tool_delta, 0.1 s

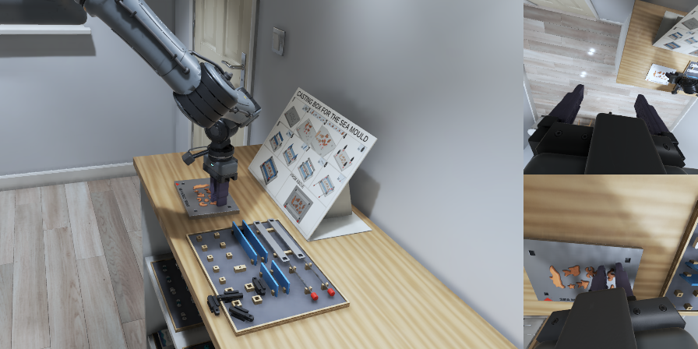R -68 639 1132, 0 100 -1, 59 -1 -81, 20. L -208 110 1576, 0 100 0, 40 0 -92, 94. Base. Camera 665, 3 44 90, 100 -8 0

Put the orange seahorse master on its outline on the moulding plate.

R500499497500500500508 L500500500 B500500500
